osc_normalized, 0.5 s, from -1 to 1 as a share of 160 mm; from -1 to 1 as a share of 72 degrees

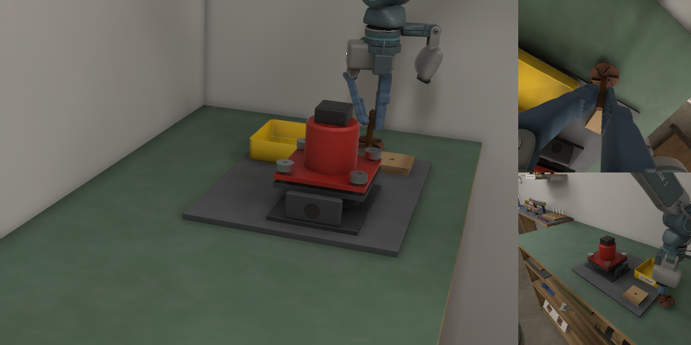R 648 -173 64, -1 0 -100, -84 -54 1, 10. Camera 40 1086 488, 53 -77 -36, -82 -58 4

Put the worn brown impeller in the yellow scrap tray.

[0.000, 0.005, 0.075, 0.000, 0.000, 0.000, 1.00]
